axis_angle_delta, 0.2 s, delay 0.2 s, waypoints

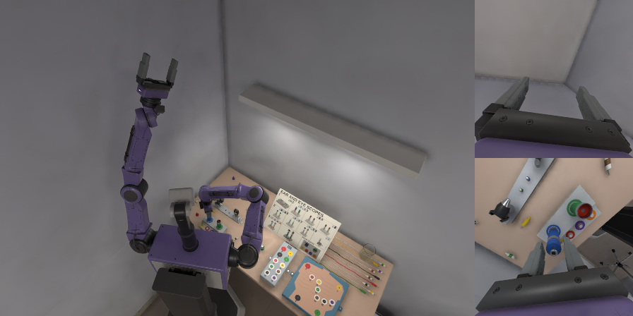R 423 42 122, -1 0 -100, -92 -39 0, 38. L 341 89 1160, 36 -32 87, 69 -54 -48, 94. Base. Camera -432 -293 1577, 67 12 -73, 16 -99 -1

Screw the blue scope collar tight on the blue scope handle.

right position: 0.1 0.0 0.0; rotation: 0.00 -0.01 1.00 35.0
left position: -0.1 0.0 0.0
base: 0.0 0.0 0.0
